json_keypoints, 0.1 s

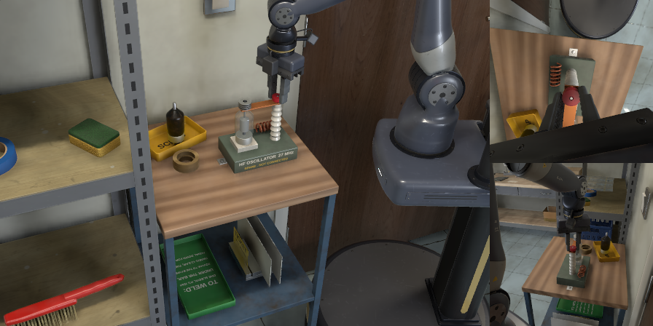R 439 4 165, 0 0 -100, -71 70 0, 25. Base. Camera 536 1279 954, -1 -79 -62, -100 0 2
{"arm": {"points": [438.8, 3.5, 284.9, 455.1, -11.9, 164.9, 422.9, 19.9, 165.0]}, "base": [0.0, 0.0, 0.000]}

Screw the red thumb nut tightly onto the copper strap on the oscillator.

{"arm": {"points": [439.0, 3.0, 285.6, 461.9, -20.0, 165.5, 416.6, 27.0, 165.6]}}
